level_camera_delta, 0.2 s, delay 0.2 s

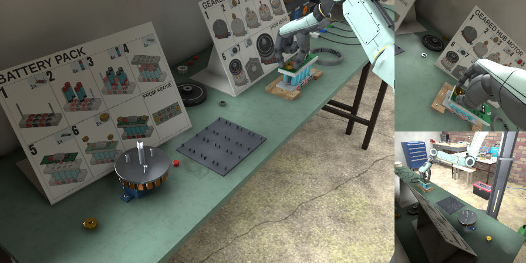R 274 542 1069, 0 100 0, -77 0 63, 7, tips 12 39 148, 27 77 150, 8 54 84, -14 51 74. Base. Camera 642, -1 60 80, 100 1 0

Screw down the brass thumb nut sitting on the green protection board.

R500500500500500500502t508497500i493503500m500500500r500500500
